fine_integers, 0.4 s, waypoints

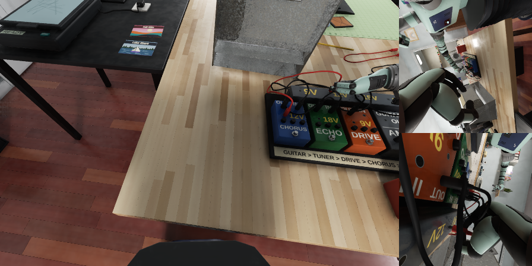R 594 -412 96, 68 44 -59, -46 88 13, 3, tips 14 26 91, 16 45 92, 6 38 52. L 436 369 273, 75 -36 -55, 43 90 -1, 11, tips 14 -23 91, 14 -56 92, 5 -36 62. Base. Head -1 44. Camera 191 -2 475, 54 -2 -84, -2 -100 1
59380,-41244,9589,-4623,21809,4053,287,1373,2582,9094,1564,4452,9248,557,3806,5229,43593,36934,27252,4694,21190,-2599,1111,1441,-2251,9059,1432,-5623,9159,521,-3621,6207,0,0,0,-236,7688

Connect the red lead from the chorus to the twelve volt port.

59396,-41163,8929,-4614,21776,4050,0,1523,3304,8782,1702,3746,8843,557,3810,5223,43600,36942,27239,4688,21190,-2612,1148,1429,-2247,9062,1362,-5686,9094,517,-3622,6200,5,-15,-6,-236,7688
